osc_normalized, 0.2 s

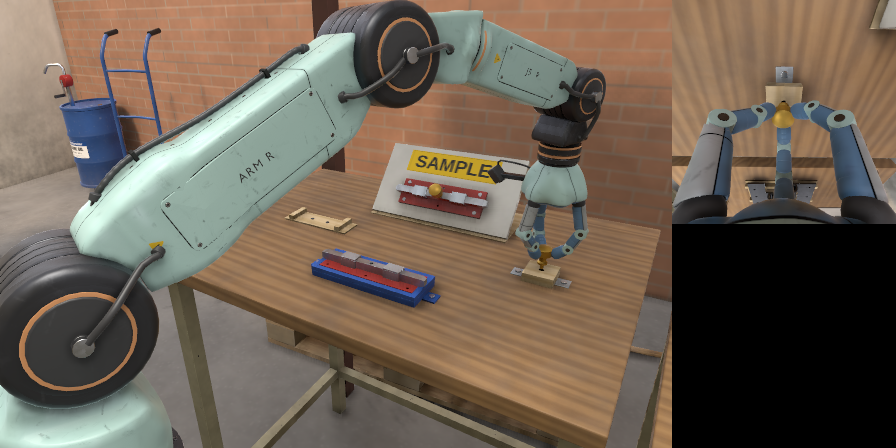R 562 -314 56, 1 0 -100, 82 -58 0, 20, tips 0 -19 145, 15 9 145, -15 9 145. Base. Camera -238 -373 456, 79 44 -42, 47 -88 -5

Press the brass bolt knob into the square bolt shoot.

[-0.007, 0.026, 0.158, -0.021, -0.037, 0.000, 0.92, 0.000, 0.000, 0.000, 0.000, 0.000, 0.000, 0.000, 0.000, 0.000, 0.000, 0.000, 0.000]
